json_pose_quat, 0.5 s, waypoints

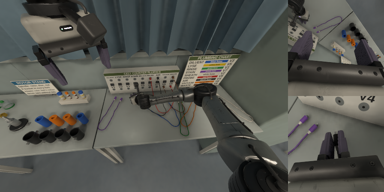R 650 -308 60, 86 -8 -50, -9 -100 0, 12. L 471 -76 477, 0 0 -100, 0 100 0, 94. Base. Camera 220 -51 605, 51 -44 -74, -65 -76 0
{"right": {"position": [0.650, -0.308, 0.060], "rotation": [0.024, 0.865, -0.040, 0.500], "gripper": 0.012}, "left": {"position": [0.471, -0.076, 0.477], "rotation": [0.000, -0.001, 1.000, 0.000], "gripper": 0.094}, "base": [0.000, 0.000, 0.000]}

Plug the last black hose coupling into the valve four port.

{"right": {"position": [0.663, -0.336, 0.064], "rotation": [0.112, 0.844, -0.195, 0.488], "gripper": 0.000}}
